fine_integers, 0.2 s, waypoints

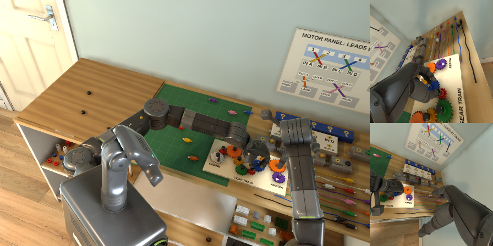R 567 -218 321, -1 0 -100, 100 0 -1, 96, tips 15 -12 123, 21 106 124, 4 106 125, -13 107 122, -28 104 102. L 648 -85 63, 6 -5 -100, -83 55 -7, 21, tips 15 -29 125, 24 -64 126, 6 -65 125, -10 -40 66, -22 -39 59. Base. Camera -91 -409 1058, 48 50 -72, 75 -66 4
56743,-21780,32142,-22183,-22153,45,9600,1494,-1203,12306,2112,10565,12424,394,10633,12532,-1255,10668,12163,-2815,10436,10223,64796,-8513,6265,-14661,27408,-1058,2086,1544,-2864,12467,2376,-6448,12573,625,-6453,12522,-986,-3996,6601,-2153,-3915,5912,0,0,0

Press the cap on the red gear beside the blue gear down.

56466,-21723,32370,-22200,-22177,9,9600,1492,-1200,12307,2112,10562,12425,393,10631,12533,-1256,10666,12164,-2815,10434,10224,63649,-7856,6221,-14759,27595,-302,2385,1585,-2530,12569,2377,-6388,12579,623,-6461,12520,-990,-3987,6602,-2130,-3917,5917,0,0,0
